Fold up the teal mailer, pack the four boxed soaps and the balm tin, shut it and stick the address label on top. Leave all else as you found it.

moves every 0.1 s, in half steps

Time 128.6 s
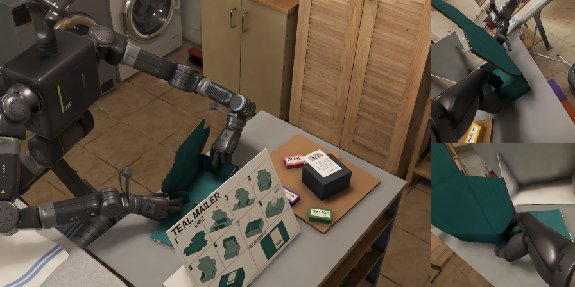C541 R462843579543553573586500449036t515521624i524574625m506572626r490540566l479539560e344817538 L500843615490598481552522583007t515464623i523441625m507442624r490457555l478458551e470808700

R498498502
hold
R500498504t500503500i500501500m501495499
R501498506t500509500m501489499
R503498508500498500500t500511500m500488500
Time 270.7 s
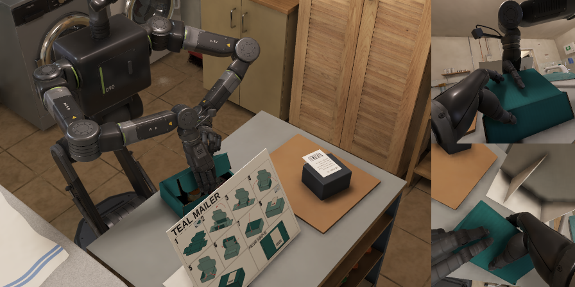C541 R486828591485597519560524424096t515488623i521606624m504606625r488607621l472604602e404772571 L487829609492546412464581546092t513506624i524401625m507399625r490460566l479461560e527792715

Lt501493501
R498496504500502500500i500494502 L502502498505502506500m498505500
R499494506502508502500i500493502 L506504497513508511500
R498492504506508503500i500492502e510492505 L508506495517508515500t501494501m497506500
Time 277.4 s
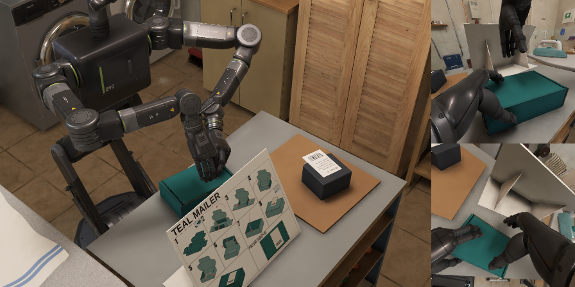C541 R488812587486597522554526420096t515491624i521604625m504605625r488606622l472604603e405764572 L490835606466573440449539577088t515505625i524402625m506401626r490460567l479461559e530778715

R469500493500476496500t500515501i500488501m500488500r500488500l501491504 L510424541t500488500i500512500m500511500e503444560
R470504499497452490500t500512500i500487500m500488500r500488500l501491504e448508474 L524442540500500498500t500489500i500512500m500511500r500500499e497458558
R472508498497440486500t500513500i500488500m500488500r500488500l500493503e439514473 L543458536497498492500t500489500i500512500m500512500e496472565
R472506496497440488500t500513500i500488500m500488500r500488500l500491502 L559468535497494486500t500489500i500512500m500512500
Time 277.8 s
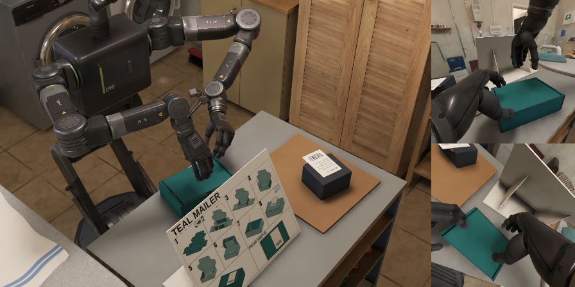C541 R483813586486598516574521436064t515509624i521587625m504589625r488589622l473593608e396765567 L495823614468573439449541576058t515490625i524419625m506416626r490460566l479461559e529769727

R471506494497448490500t500513500i500488500m500488500r500488500l500487501 L579478535494488476500t500490500i500512500m500512500
R469504495497452490500t500510500i500488500m500488500r500488500l500488500 L593486536491484469500t500491500i500505500m500511500
R468506497497454490500t500509500i500488500m500488500r500488500l500489500 L602490537489480463500t500492500i500504500m500506500e485514562
R467506495497456490500t500499500i500499500m500499500r500494500 L604492537489480461500t500497500m500503500e485514556
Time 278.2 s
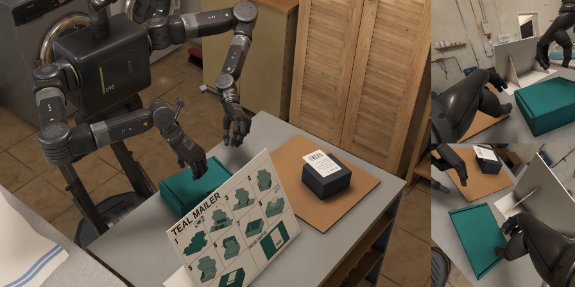C541 R477814584488599509593515465034t515523625i521572625m504573626r488573622l473577609e385769564 L514820621488574433451554568034t515478625i524429625m506430626r490460566l479461559e527770740

R469504495499456490500t501510498i500494499m500497499r500494500l500493500 L603494535489482463500i500501500m500502500e486514545
R469506493499458492500t500502500i500496500m500495500l500497500 L605502533491482465500t500490498i499506499m500506498r500499499l500500499e487520537
R471506492499460492500t500502500m500495500l500497500 L607508529489482467500t500499500i500501500m500500499r500499500l500501500e492520523
R473502494497464492500i500501500m500501500 L607510527489484469500e495516512
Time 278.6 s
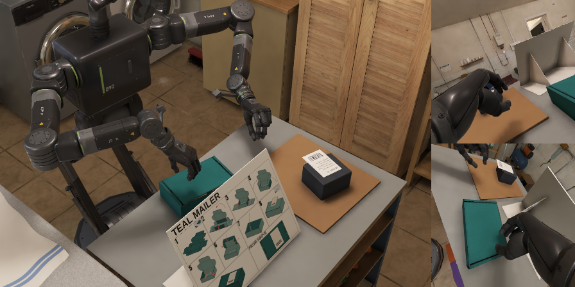C541 R472816583492600505599509493026t515527624i521567625m504568625r488568622l473570609e376772562 L536820628515569429459570559024t515472624i523433625m506434624r490460565l479461559e524773748

R474506496497464492500t501511497i500494498m500498499 L607516527489486471500r500500501l500500501e498516504
R474502496497464492500t500501500i500499500m500498500 L607512527489484471500i500499500e501516494
R473504494499464492500t500504499i500498500m500498500 L605514525489484471500e505514486
R473504494499464492500t499494501i500503501 L602518517487486471500
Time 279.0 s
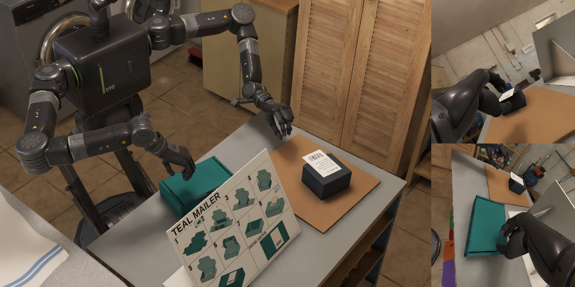C541 R467817582496600502598503518020t515531623i521565625m504567625r488567622l473569609e369775561 L559823633535559427468581550030t515476625i524431625m506431625r490460566l478461560e524776747

R473504494497462492500 L586530478486490477500
R475504494497464494500 L559540441485496485500
R481502494500476496500t500499501 L533530437
L515514465496498496500
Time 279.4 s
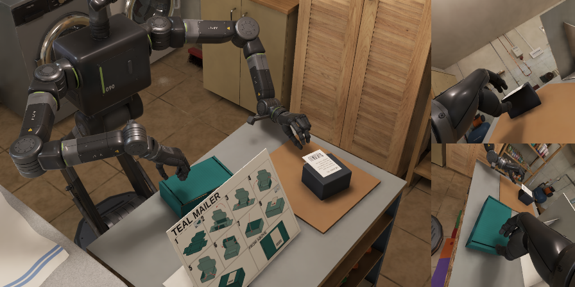C541 R463818580500600500592500539025t515527624i521567625m504567625r488567622l473569609e365778561 L573830626543548424476588541030t515476625i524431625m506431625r490460566l478461560e528783733

L503498488
L498498500
L496496502500500500500
L498498500
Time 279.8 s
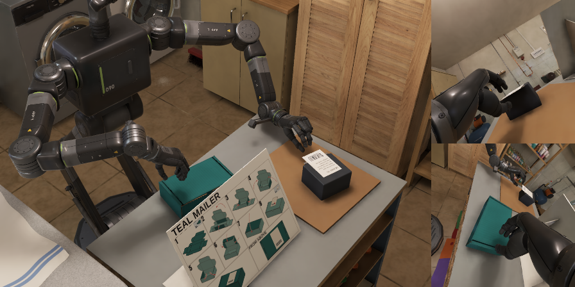C541 R463818581500600501592499540025t515527625i521567625m504567625r488567622l473569609e365778561 L574830625545547424476588540030t515476625i524431625m506431625r490460566l478461560e528784731

R498500500
hold
L500498496t500496500i500502500m500502501
L512500473t500494500i500505500m500504501e505502465
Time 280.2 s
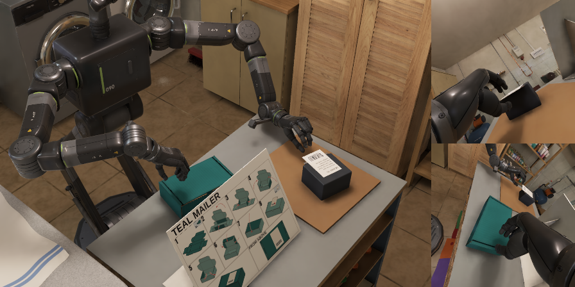C541 R463818581500600501592499540025t515527625i521567625m504567625r488567622l473569609e365778561 L574830624544547424476588541029t515475625i524431625m506431625r490460566l478461560e528784731

R498498500 L526504450t500494500m500505500e505508441
L528502447t500495500i500505500m500506500e503510442
L519502464t500495500i500505500m500506500
L507498485t500495500i500505500m500505500
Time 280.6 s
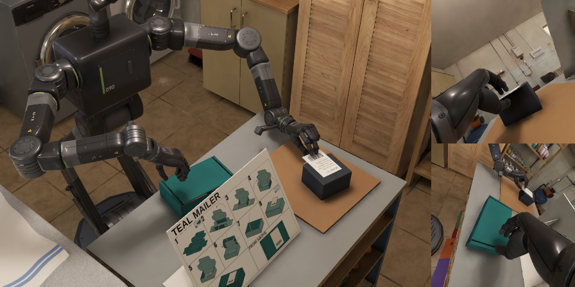C541 R463818580500600501592499540025t515527625i521567625m504567625r488567622l473569609e365778561 L579831615544547424477588541015t516468625i524438625m506438626r490460566l478461560e529786721

L500496496t499495500i500505500m500506500
Lt499495500i500505500m500506500
Lt500495500i500505500m500506500
Lt500495500i500506500m500506500
